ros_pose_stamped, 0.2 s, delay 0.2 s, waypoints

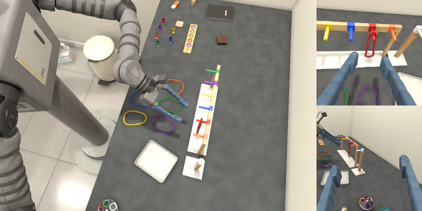R 347 -600 275, 81 59 -7, 57 -74 34, 124. L 571 -169 172, 71 -41 -57, -50 -87 0, 48. Camera 504 -469 936, -2 40 -92, 100 -6 -5
right_pose: {position: {x: 0.3475, y: -0.6002, z: 0.2748}, orientation: {x: -0.646, y: -0.344, z: -0.675, w: 0.096}}
right_gripper: {position: 0.1240}
left_pose: {position: {x: 0.5713, y: -0.1687, z: 0.1718}, orientation: {x: 0.856, y: -0.227, z: 0.448, w: 0.120}}
left_gripper: {position: 0.0478}

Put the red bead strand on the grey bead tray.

right_pose: {position: {x: 0.3473, y: -0.6001, z: 0.2749}, orientation: {x: -0.645, y: -0.344, z: -0.675, w: 0.097}}
left_pose: {position: {x: 0.5788, y: -0.1733, z: 0.1653}, orientation: {x: 0.858, y: -0.228, z: 0.446, w: 0.118}}
